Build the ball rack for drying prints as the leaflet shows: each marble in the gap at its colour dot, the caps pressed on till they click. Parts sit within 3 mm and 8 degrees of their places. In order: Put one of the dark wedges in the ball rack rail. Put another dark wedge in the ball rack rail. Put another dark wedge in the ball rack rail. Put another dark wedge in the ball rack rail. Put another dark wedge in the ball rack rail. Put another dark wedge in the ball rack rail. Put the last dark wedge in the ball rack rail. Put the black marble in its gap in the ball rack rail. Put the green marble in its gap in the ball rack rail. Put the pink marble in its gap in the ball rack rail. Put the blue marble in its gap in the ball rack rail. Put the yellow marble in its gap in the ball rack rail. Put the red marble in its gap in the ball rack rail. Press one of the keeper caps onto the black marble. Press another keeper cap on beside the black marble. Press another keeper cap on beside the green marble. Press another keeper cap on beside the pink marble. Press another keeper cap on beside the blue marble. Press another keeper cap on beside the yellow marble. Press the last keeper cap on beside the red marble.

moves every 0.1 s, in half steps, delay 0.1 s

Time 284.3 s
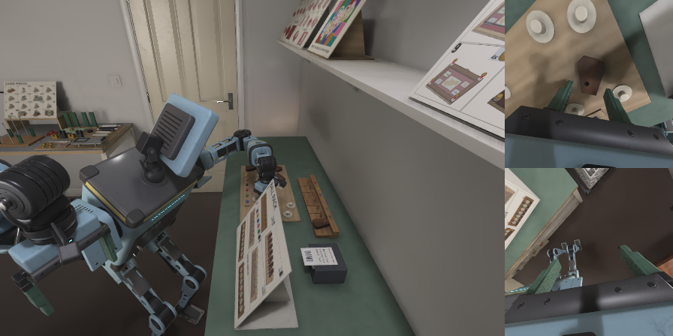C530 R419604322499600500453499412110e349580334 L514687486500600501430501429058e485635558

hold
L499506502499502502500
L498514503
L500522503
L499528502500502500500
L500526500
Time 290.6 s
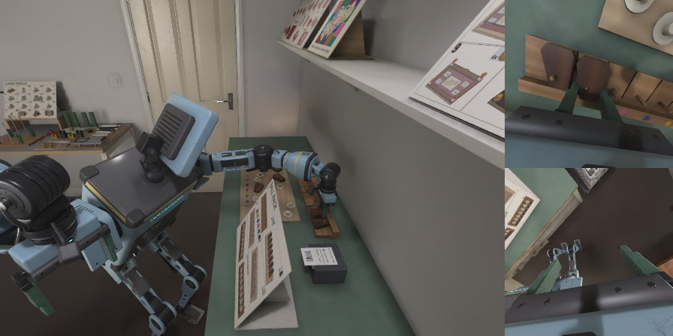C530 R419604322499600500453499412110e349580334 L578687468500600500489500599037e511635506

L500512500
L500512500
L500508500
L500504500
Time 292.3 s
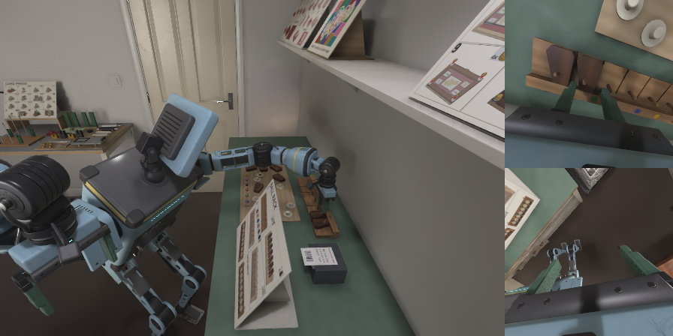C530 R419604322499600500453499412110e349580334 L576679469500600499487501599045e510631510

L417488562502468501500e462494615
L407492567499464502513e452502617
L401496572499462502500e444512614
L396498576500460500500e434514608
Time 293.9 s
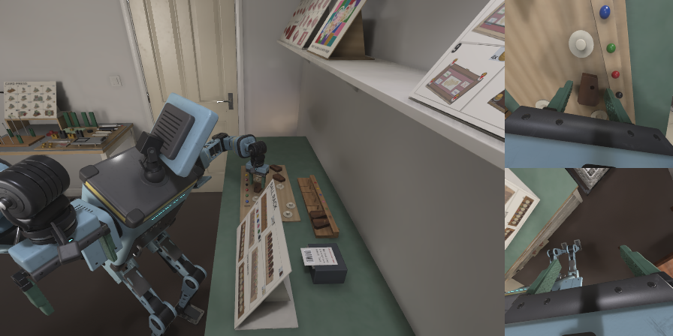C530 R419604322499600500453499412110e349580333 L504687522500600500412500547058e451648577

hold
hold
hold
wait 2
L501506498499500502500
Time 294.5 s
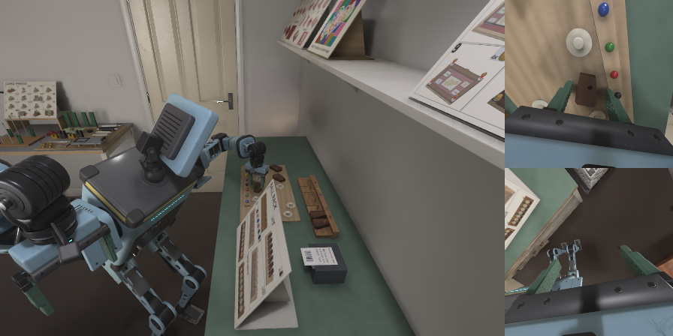C530 R419604322499600500453499412110e349580334 L504687522500600500411500546058e451648577

L501514498
L501524498
L501530498500498500500
L500526500
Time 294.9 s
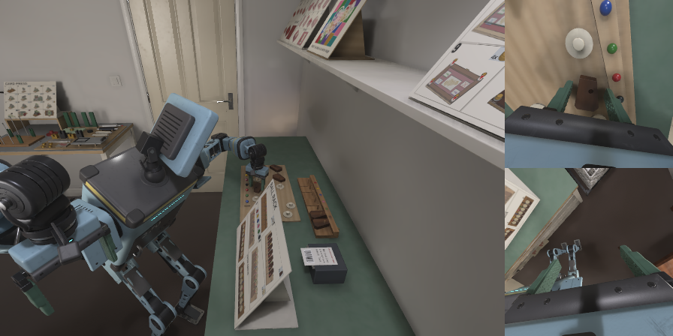C530 R419604322499600500453499412110e349580334 L504692522499600500411500546058e451648577

L500518500
hold
L500504500500500500460
L500504500500500500460
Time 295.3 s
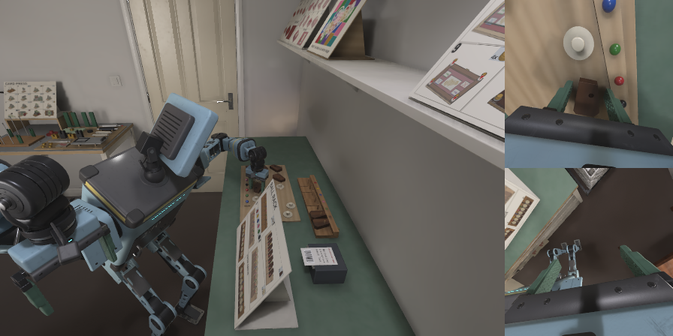C530 R419604322499600500453499412110e349580334 L504693522499600500411499545058e451647578

L500504500500500500460
L503504500498500499460
L503504500500500497490
L504504501500500497490
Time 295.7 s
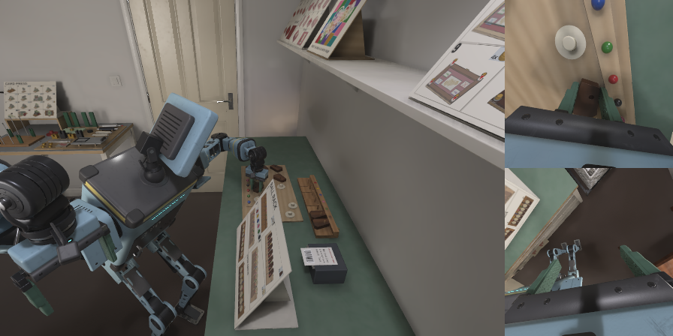C530 R419604322499600500453499412110e349580334 L503693522498600500411499545037e451647578

L506504499498500499490
hold
hold
hold
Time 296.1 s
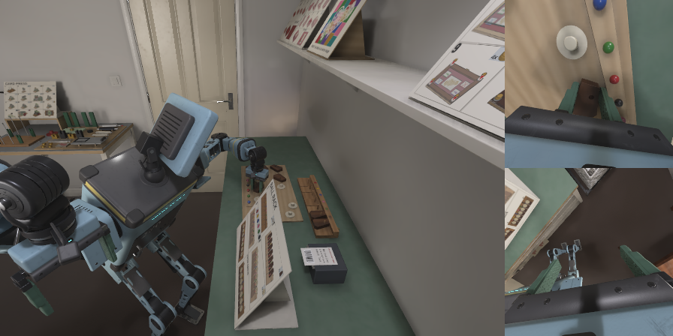C530 R419604322499600500453499412110e349580334 L504693522499600500411499545037e451647578

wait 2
L500490500
L500472500
L504452498
L512440494500496500500
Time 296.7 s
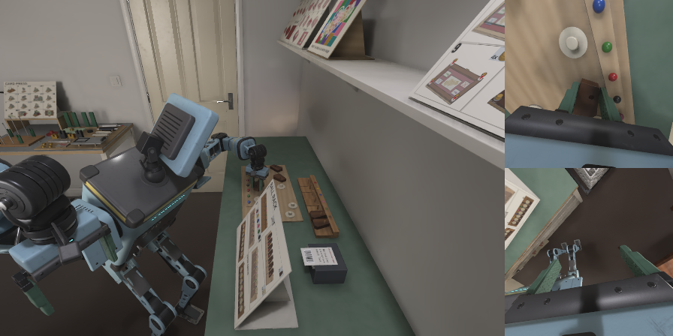C530 R419604322499600500453499412110e349580334 L504688522499600499411500546037e452647577

L531446483501476498500
L552460472501456498500
L568470462501446498500
L573478458501444498500
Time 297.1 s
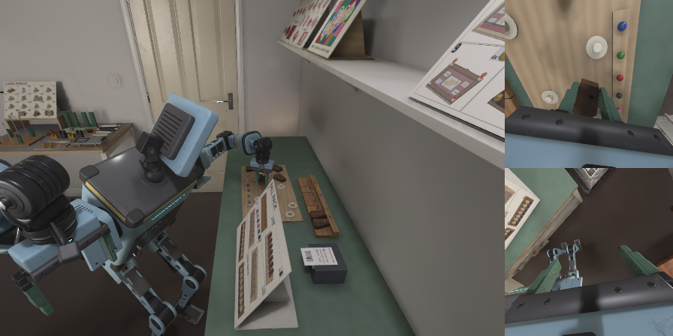C530 R419604322499600500453499412110e349580334 L514678516500600500402500519037e465642573

L573484461501440498500
L575490459500436497500
L587496453500428497500
Re500500500 L597500446500420497500e575470436
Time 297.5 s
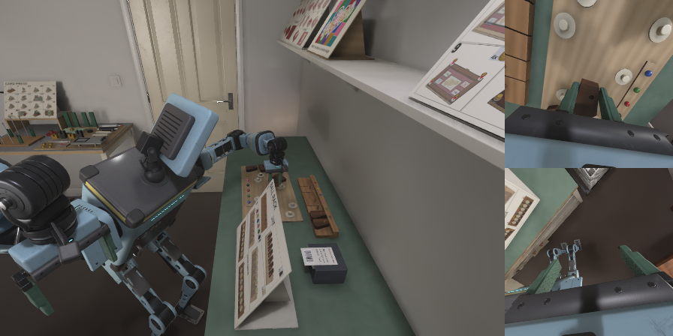C530 R419604322499600500453499412110e349580334 L529676508500600500403500477037e476639566

L604502441500416497500
L604500444500416497500
L597504446500420500500
L588504452501426498500
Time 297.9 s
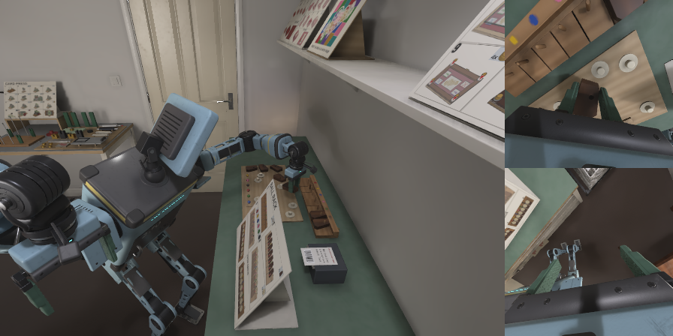C530 R419604322499600500453499412110e349580334 L553676495499600500440499420037e496632545

L576508458501436498500
L567512463500446497500
L568516464500446497500e534494423
L568520464501446498500
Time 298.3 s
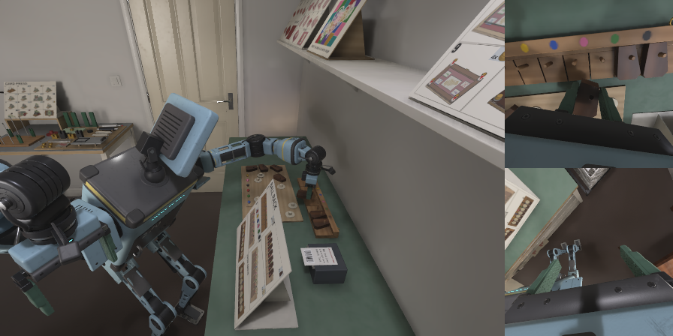C530 R419604322499600499453499412110e349579334 L569678486499600500482500402037e505631528

L553518470501458498500
L533514483501474498500
L516506495501488498500
hold
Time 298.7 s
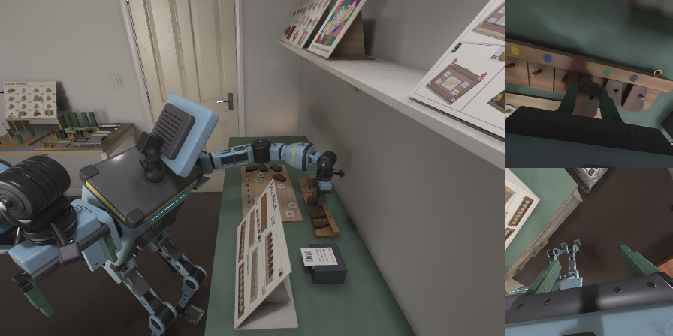C530 R419604322499600500453499412110e349579334 L578681481499600500504500400037e509632517

hold
hold
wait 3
L502500501498492499500
L502504504498480499500
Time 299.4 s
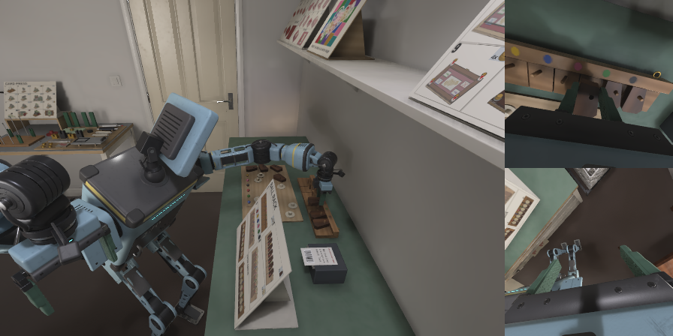C530 R419604322499600500453499412110e349579334 L578681482500600500505500400037e509632516

L502508504500478500500
L502510504500488500500
L502512501
L500512500
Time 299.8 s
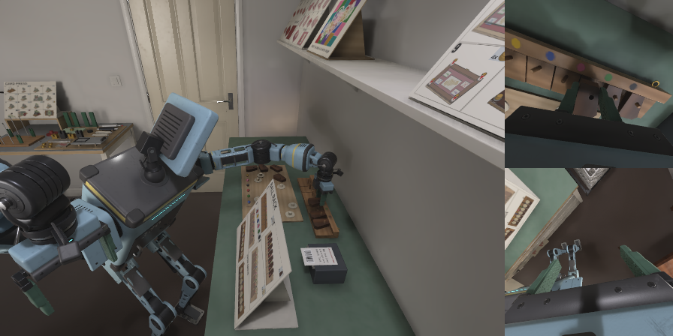C530 R419604322499600500453499412110e349579334 L578682482500600500516500401037e509633517

L500512500
L500512500
L500512500
L500512500
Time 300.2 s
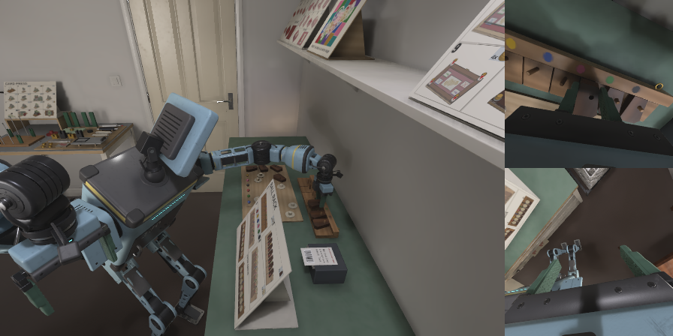C530 R419604322499600500453499412110e349579334 L578685482500600500516500401037e509634517

L500512500
L500510500
L500510500
L500512500
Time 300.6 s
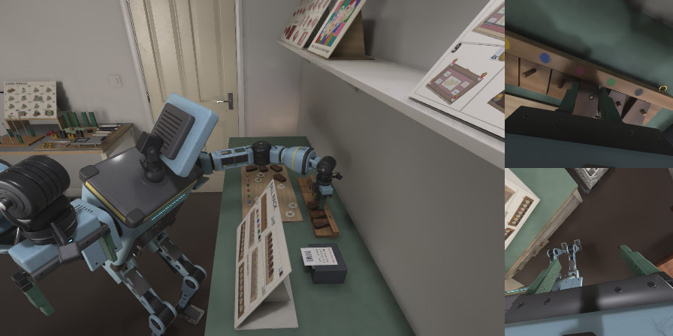C530 R419604322499600500453499412110e349579334 L578687482500600500516500401037e509635517

L500512500
L500510500
hold
hold
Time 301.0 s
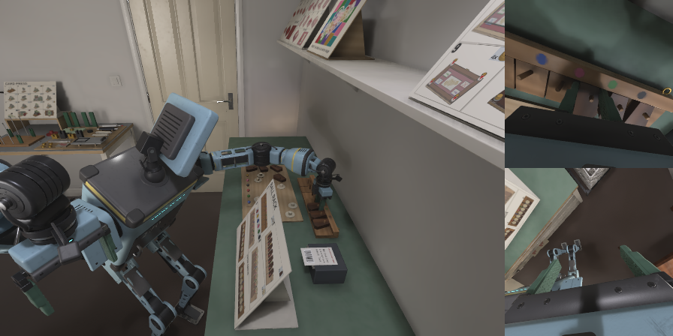C530 R419604322499600500453499412110e349579334 L578690482500600500516500401037e509636517

L500500500500500500510
L500500500500500500508
hold
hold
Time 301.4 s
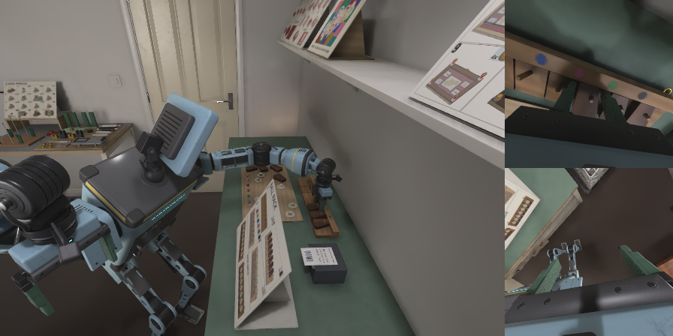C530 R419604322499600500453499412110e349579334 L578690482500600500516500401045e509636517

hold
L500488500
L500474500
L496454505
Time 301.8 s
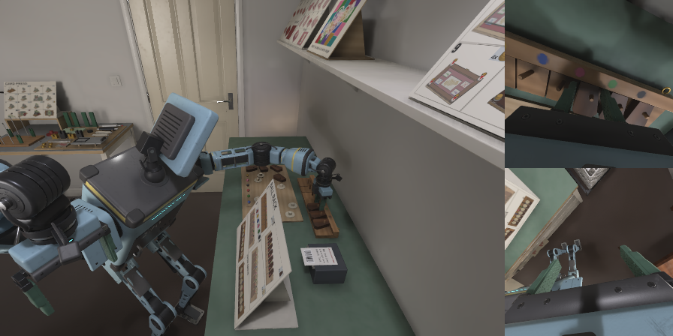C530 R419604322499600500453499412110e349579334 L578688482500600500516500401045e509636517

L490436513
L471444538
L448466566
L432486591
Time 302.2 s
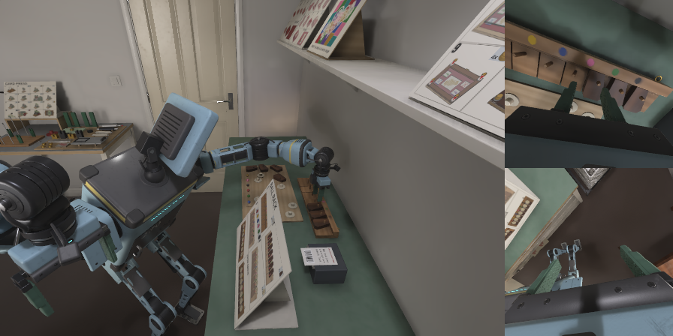C530 R419604322499600500453499412110e349579334 L574677488500600500516500401045e507631523

L424492601500502500513e439504617
L418496606e429512614
L416498605e422522604
L416500605e418526593
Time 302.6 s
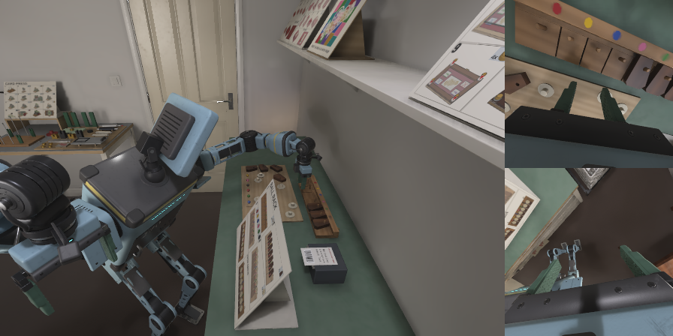C530 R419604322499600500453499412110e349580333 L555675512501600500515500401052e490634553

L416500605502502501500
L415500606
L415500606
L417500607
